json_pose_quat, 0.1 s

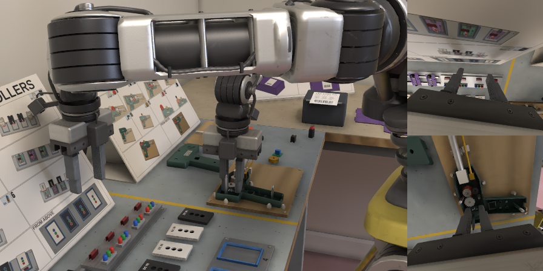R 322 31 29, 0 0 -100, -96 -29 0, 18. L 475 278 100, 0 0 -100, 11 -99 0, 52. Base. Camera -163 810 495, 54 -76 -36, -82 -58 -1
{"right": {"position": [0.322, 0.031, 0.029], "rotation": [0.001, 0.804, -0.594, 0.000], "gripper": 0.018}, "left": {"position": [0.475, 0.278, 0.100], "rotation": [0.000, 0.999, 0.054, -0.001], "gripper": 0.052}, "base": [0.000, 0.000, 0.000]}

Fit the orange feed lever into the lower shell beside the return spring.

{"right": {"position": [0.322, 0.031, 0.036], "gripper": 0.030}}
